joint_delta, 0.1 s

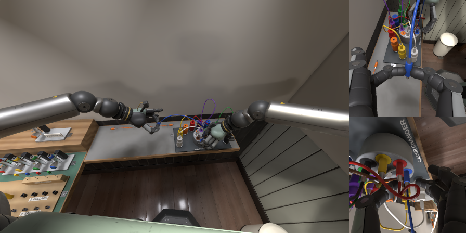R joints 96 50 -115 108 -39 10 -21, 523 -125 939, 9 52 -85, -98 18 1, 29, tips 0 -24 144, 23 44 148, 0 22 146, -23 41 146. L joints 86 68 -94 121 -35 14 158, 507 115 1056, 21 -76 -61, -97 -23 -6, 4, tips 0 12 129, 23 -83 144, 0 -9 130, -23 -78 145. Torso joints 783. Base. Camera 135 7 1511, 69 6 -72, 8 -100 0

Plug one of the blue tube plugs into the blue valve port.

R500500500500500500500501t500499500i500497499m500501501r500501500 L500500500500500500500496t500483489i500496497m500527478r500500500 B500500500
